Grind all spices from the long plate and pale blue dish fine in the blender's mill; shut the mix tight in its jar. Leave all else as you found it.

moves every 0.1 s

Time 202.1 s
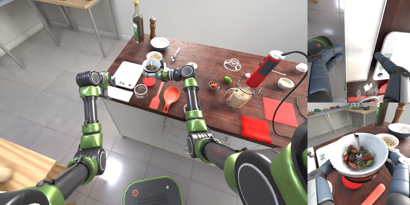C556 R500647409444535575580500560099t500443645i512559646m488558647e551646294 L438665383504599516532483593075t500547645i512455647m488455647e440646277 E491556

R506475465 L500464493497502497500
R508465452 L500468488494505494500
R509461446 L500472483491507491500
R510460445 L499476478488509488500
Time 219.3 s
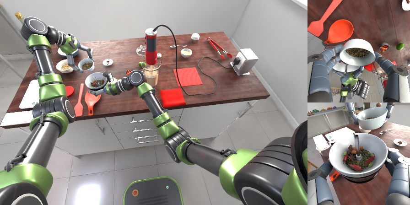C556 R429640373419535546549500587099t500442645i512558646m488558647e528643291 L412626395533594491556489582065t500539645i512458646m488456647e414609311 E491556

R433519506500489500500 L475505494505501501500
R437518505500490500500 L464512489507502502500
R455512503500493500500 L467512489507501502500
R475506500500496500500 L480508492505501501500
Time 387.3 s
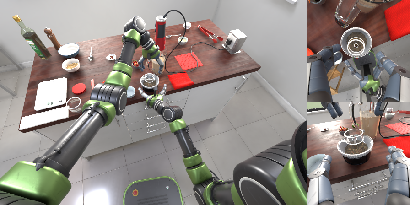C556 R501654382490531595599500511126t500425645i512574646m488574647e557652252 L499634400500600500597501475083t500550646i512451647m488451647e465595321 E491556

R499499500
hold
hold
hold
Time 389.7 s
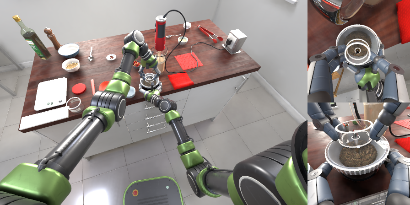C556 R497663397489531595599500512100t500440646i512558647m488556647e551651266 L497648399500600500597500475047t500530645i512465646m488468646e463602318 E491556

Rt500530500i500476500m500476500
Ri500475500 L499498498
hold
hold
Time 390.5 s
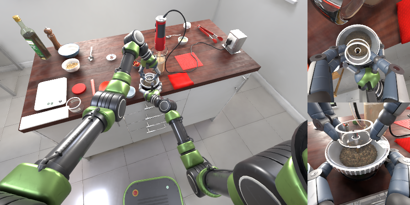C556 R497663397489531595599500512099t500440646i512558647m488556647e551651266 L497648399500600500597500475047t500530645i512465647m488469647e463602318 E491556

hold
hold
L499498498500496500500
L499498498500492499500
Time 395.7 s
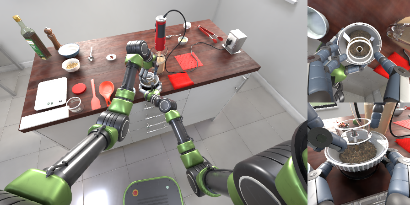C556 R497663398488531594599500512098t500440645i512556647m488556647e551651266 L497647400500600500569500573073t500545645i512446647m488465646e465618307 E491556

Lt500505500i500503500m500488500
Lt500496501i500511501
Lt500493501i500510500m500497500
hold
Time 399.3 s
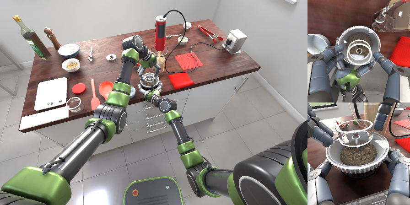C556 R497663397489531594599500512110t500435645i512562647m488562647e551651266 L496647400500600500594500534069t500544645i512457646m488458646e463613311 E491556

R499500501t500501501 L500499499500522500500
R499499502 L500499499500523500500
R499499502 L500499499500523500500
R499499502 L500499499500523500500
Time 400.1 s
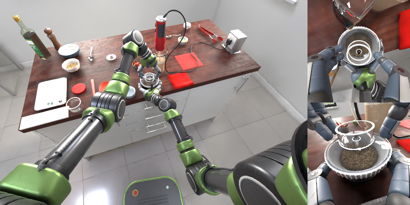C556 R496663399489531594599500512110t500436646i512563647m488562647e551651267 L496647400500600500599500485070t500544645i512457646m488458646e463603318 E491556

R500499500
hold
hold
hold
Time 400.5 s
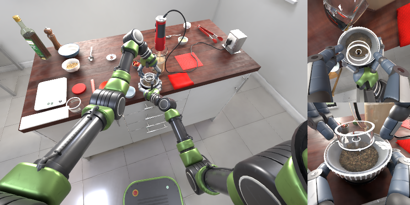C556 R496663399489531594599500512110t500436646i512563647m488562647e551651268 L496647401501600500598499479070t500544645i512457646m488458646e463600319 E491556

Rt500504500i500496500m500496500 L500500498t500496500i500504500m500504500
Ri500495500m500495500 L501501498t500495500i500505500m500505500
Rt500504500i500495500m500495500 Lt500495500i500505500m500505500
Ri500495500m500495500 Lt500495500i500505500m500505500
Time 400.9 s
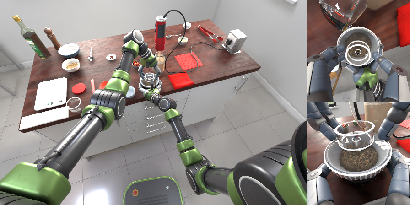C556 R496663399489531594599500512103t500439646i512559646m488559647e551651268 L497647401501600500598499480061t500540645i512462646m488462647e463600319 E491556

Rt500504501i500496501 Lt500495500i500505500m500505500
Rt500516501i500488501m500489501 Lt500495500i500505500m500505500
Rt500527501i500480502m500481502 Lt500495500i500505500m500501500
Rt500530500i500477501m500478501 Lt500495500i500505500
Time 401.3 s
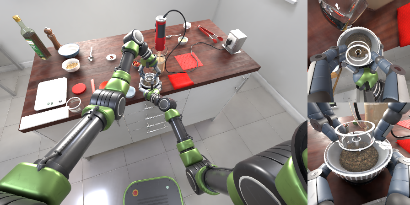C556 R496663399489531594599500512099t500442646i512558647m488558647e551651268 L497648400501600500598499480052t500534645i512466646m488465647e463601319 E491556

Rt500530499i500474500m500475500 Lt500500501i500501500m500499500
Lt500491498i500507499m500508499
Lt500481495i500514497m500516497
Lt500473491i500521495m500521495
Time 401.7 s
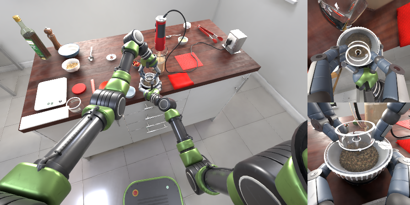C556 R496663399489531594599500512098t500442645i512558647m488557647e551651268 L497648400501600500598499480049t500533645i512467646m488466646e463601319 E491556

hold
Lt500474491i500521495m500521495
hold
hold
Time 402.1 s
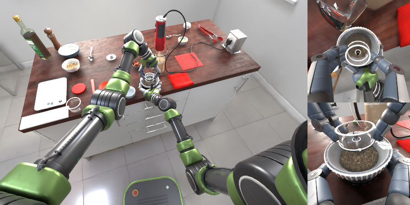C556 R496663399489531595599500512098t500442645i512558647m488557647e551651268 L497648400500600500598500480047t500531645i512468646m488467646e463601319 E491556

L499499499500500500500
hold
L499500499500497500500
L499502498500494500500
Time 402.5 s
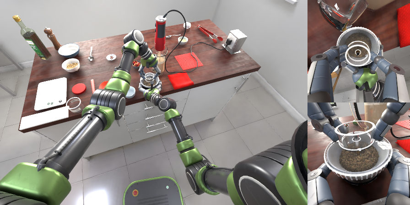C556 R496663400489531594599500512098t500442645i512558647m488557647e551651268 L497648401500600500598500481047t500531645i512468646m488467646e463600319 E491556

L499504498500491500500
L499505499500489500500
L499505499500487500500
L499504499500486500500
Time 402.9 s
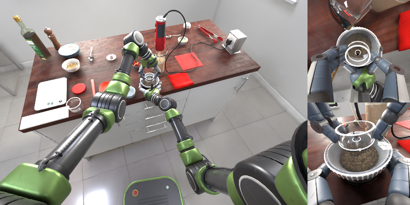C556 R496663400487531594599500514098t500442645i512558647m488557647e551651268 L497648401500600500600500491047t500531644i512468646m488467646e463603318 E491556

L499504499500485500500
L499503499500485499500
L499503499499484499500
L499503499499483499500
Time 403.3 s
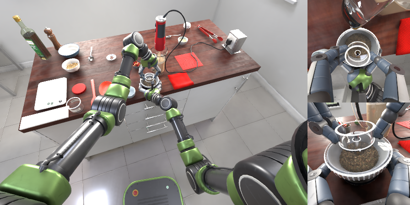C556 R496663400485531594599500516098t500442645i512558647m488557647e551651268 L497648401500600500600500502047t500531644i512468646m488466646e462606316 E491556

L499503498499482500500
L499503498500483500500
L500504498500486500500
hold
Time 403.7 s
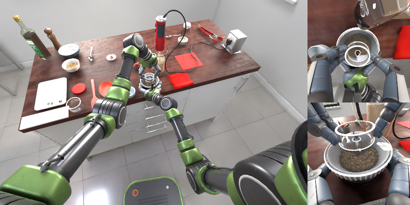C556 R496663399485531594599500516098t500442645i512558647m488557647e551651268 L497648401500600500599500514047t500531644i512468646m488466646e463609315 E491556

hold
hold
hold
L499503498499493499500
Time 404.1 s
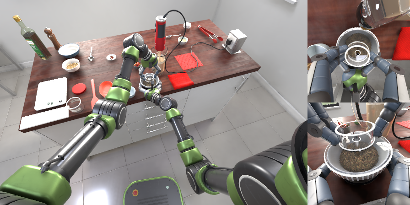C556 R496663400486531594599500515098t500442645i512558647m488557647e551651268 L497648401499600501599501516047t500531644i512468646m488466646e463609314 E491556

L499503498499489499500
L499503498500484499500
L500503498500481499500
L500503498500479499500
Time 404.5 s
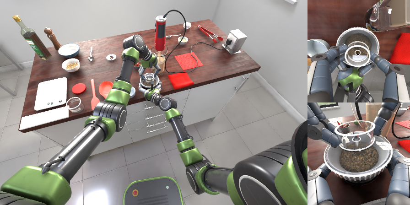C556 R496663399487531594599500514098t500442645i512558647m488557647e551651268 L497648401500600500595500530047t500531644i512468646m488466646e463611313 E491556

L500503498500478499500
L500502499500477500500
L500502498500477500500
L500503499500477500500
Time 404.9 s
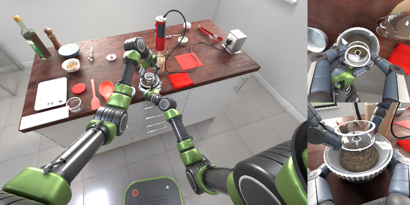C556 R496663400488531594599500513098t500442645i512558647m488557647e551651268 L497648401500600500587500550047t500531644i512468646m488466646e463614310 E491556

L500503498500477499500
L500503498500478499500t500476493i500522495m500523495
L500503498500479499500
L500503498500483500500
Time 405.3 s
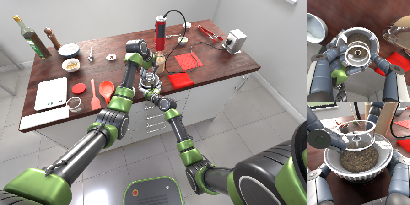C556 R496663400489531594599500512098t500442645i512558647m488557647e551651268 L496648401500600500572500569047t500531645i512468646m488466646e464617308 E491556

L500503498500489500500
hold
hold
hold
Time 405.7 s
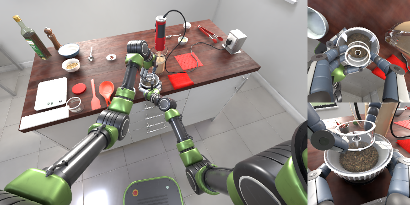C556 R496663400489531594599500512098t500442645i512558647m488557647e551651268 L496648401500600500566500576047t500531645i512468646m488466646e465618308 E491556

hold
hold
L500496498
L500490498
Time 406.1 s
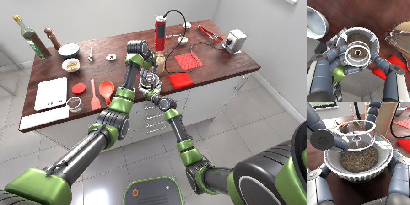C556 R496663400489531594599500512098t500442645i512558647m488557647e551651268 L496648401500600500565500576047t500531645i512468646m488466646e465618308 E491556

L500481498
L500473498
L500467498
L500465499
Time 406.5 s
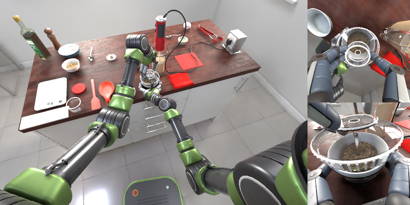C556 R496663399489531594599500512098t500442645i512558647m488557647e551651268 L496639401500600500565500576047t500531645i512468646m488466646e465616309 E491556

L500472499
hold
hold
hold
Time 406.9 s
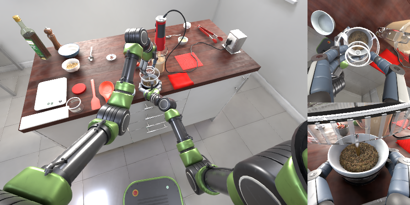C556 R496663399489531594599500512098t500442645i512558647m488557647e551651268 L496634401500600500565500576047t500531645i512468646m488466646e466613310 E491556

hold
hold
R500496498 L489492497500499500500
R500493497 L478485496
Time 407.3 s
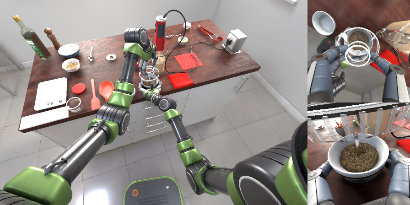C556 R496663399489531594599500512098t500442645i512558647m488557647e551651268 L495633401500600500565500576047t500531645i512468646m488466646e465613310 E491556

R500490495 L460483494500497500500
R501488492 L447485493500495500500
R506486482 L437489493500493500500
R511485472 L433492495500492500500
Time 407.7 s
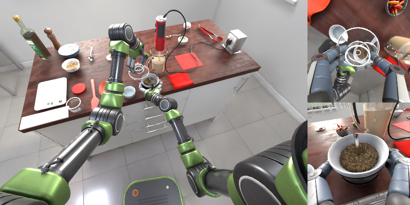C556 R498659396489531594599500512098t500442645i512558647m488557647e551651266 L479629399500600500561500579047t500531645i512468646m488466646e459615310 E491556

R516484464 L431495497500491500500
R519484461500499500500 L430497500500490500500
R524485461500498500500 L428499502500489500500
R528485462500497500500t500530500i500476500m500476500 L428501504500488500500
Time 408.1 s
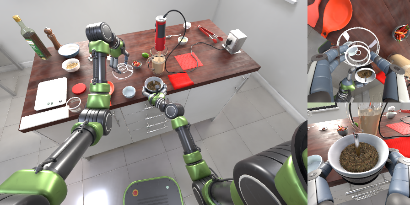C556 R504655384487531594599500513098t500442645i512558647m488557647e556652255 L456628399501600500552500586047t500531645i512468646m488467646e448617310 E491556

R534486464500496500500 L427502504500488500500
R539486465501494500500 L427502505500488501500
R543486466501493500500 L427502504500488501500
R545485467501493500500 L428501505500488501500
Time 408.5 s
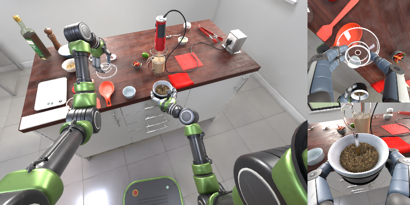C556 R517651373481531593598500520098t500442645i512558646m488557647e559651242 L433629401500600500539500592047t500531645i512468646m488467646e438616310 E491556

R546485467500493500500 L428501504500489500500
R546485467500492500500 L428501505500489500500
R546485467500492500500 L427502504500488500500
R546485467501492500500 L428501505500488501500
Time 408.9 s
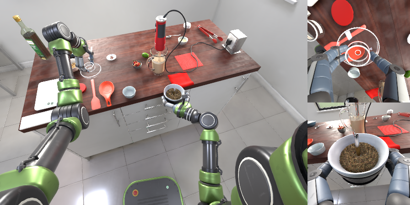C556 R531646363473531591596500529098t500442645i512558646m488557647e555650234 L409630403501600499527500596047t500531645i512468646m488467646e427612311 E491556

R546486467501493500500 L428501505501488501500
R544487468501493500500 L428500505501488501500
R532490477 L428501504501488501500
R519494487 L432501504500489501500
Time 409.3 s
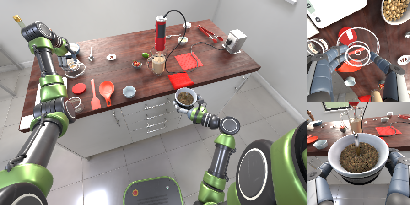C556 R544642354467530589594500535098t500442645i512558646m488557647e548649233 L386631405500600500514500599047t500531645i512468646m488467646e416605312 E491556

L451500502500492500500
L473499500
L490499499
hold
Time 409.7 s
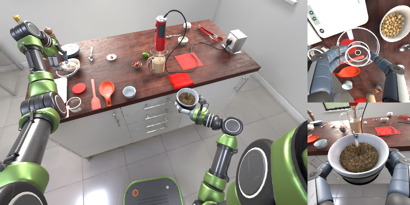C556 R545642353466530589594500535098t500442645i512558646m488557647e548649233 L376631405501600499509501600047t500531645i512468646m488467646e411599313 E491556

L501498499501500501500
hold
hold
hold
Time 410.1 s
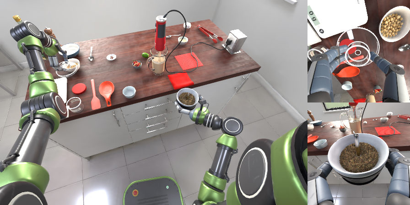C556 R545642353466530589594500535098t500442645i512558646m488557647e548649234 L376631406500600500509500600047t500531645i512468646m488467646e410599313 E491556

hold
Lt500476493i500522493m500522494
R501500499 L502499499
hold
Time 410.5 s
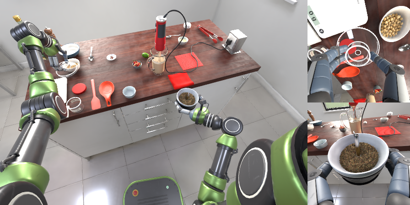C556 R545642353466530589594500535098t500442645i512558646m488557647e548649234 L376631406500600500509500600047t500531645i512468646m488467646e411600313 E491556

L502499499
hold
hold
B502499499
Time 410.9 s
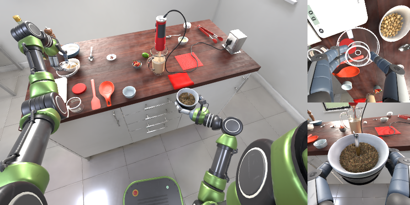C556 R545642353466530589594500535098t500442645i512558646m488557647e548649234 L376631406500600500509500600047t500532645i512468646m488467646e411600313 E491556

B508497495
B516493489
B525490482
B534486477
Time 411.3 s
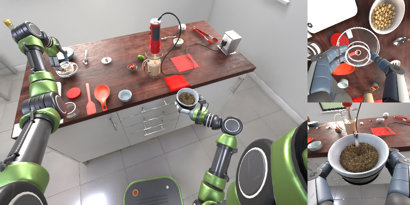C555 R543646356467530590594499534098t500442645i512558646m488557647e545654235 L375635409500600500510500600047t500532645i512468646m488467646e408603315 E491556

B541483472
B546480469
B550478465
L502497497 B554476463
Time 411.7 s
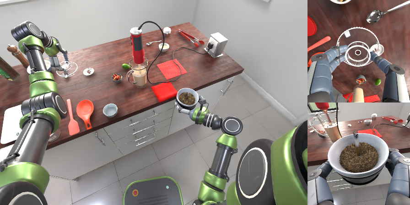C556 R544647356468530590594499534098t500442645i512558646m488557647e544654233 L376636410500600500510500599047t500532645i512468646m488467646e407604313 E491556

B555475462
B555475462
B554476462
B553477463
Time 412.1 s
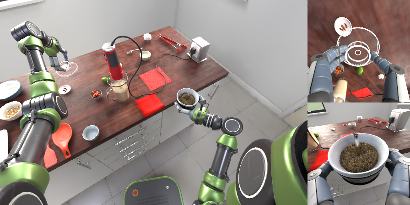C556 R545649353469530590594500533098t500442645i512558646m488557647e544656230 L377638409500600500511500599047t500532645i512468646m488467646e408607311 E491556

B549479466
B543481470
B536484474
B529487479
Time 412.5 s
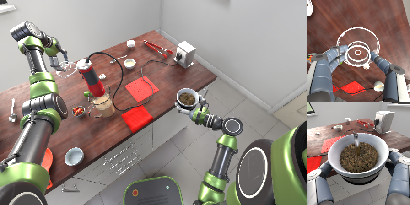C556 R543646357467530589594500534098t500442645i512558646m488557647e544653235 L375635411500600500510500600047t500532645i512468646m488467646e407604314 E491556

B522491485
B513495491
hold
hold
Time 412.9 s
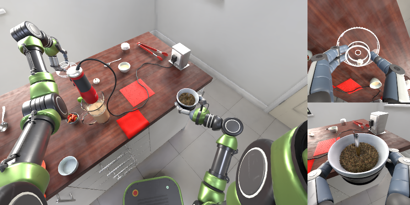C556 R541646356467530589594500535098t500442645i512558646m488557647e543653236 L373635409500600500509500600047t500532645i512468646m488467646e407604316 E491556

hold
hold
hold
hold
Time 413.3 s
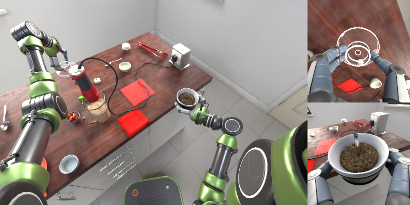C556 R548648352466530589593500536098t500442645i512558646m488557647e551655232 L378636403500600500508500600047t500532645i512468646m488467646e414605311 E491556

hold
hold
hold
hold
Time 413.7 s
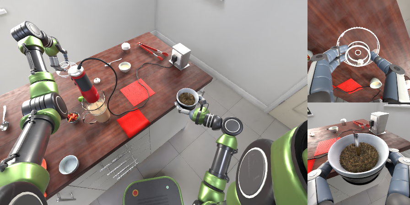C556 R547647352466530589593500536098t500442645i512558646m488557647e551655232 L378636402500600500508500600047t500532645i512468646m488467646e414605310 E491556

hold
hold
L502514501
L503530502
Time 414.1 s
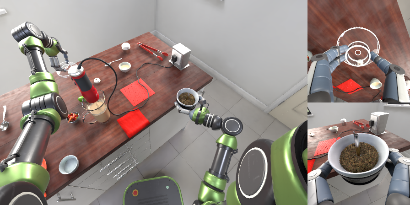C556 R547648352466530589593500536098t500442645i512558646m488557647e551655232 L378638403500600500508500600047t500532645i512468646m488467646e414605310 E491556

L505543502
L505546502
L504544502
L503542501
